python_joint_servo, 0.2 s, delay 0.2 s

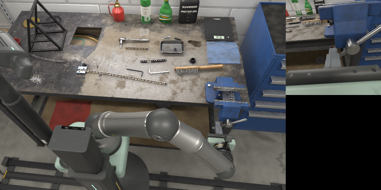R joints 111 44 9 99 67 82 -143, 126 -523 30, 97 -1 -25, -1 -100 1, 0. Torso joints 411. Base. Camera -382 -278 977, 56 10 -82, 11 -99 -4
arm.servo_j([1.932, 0.772, 0.159, 1.729, 1.164, 1.431, -2.493])
arm.gripper.move(0.000)
torso.move(0.411)
base.move(0.000, 0.000, 0.000)

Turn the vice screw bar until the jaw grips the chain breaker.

arm.servo_j([1.873, 0.958, 0.154, 1.355, 1.143, 1.470, -2.301])
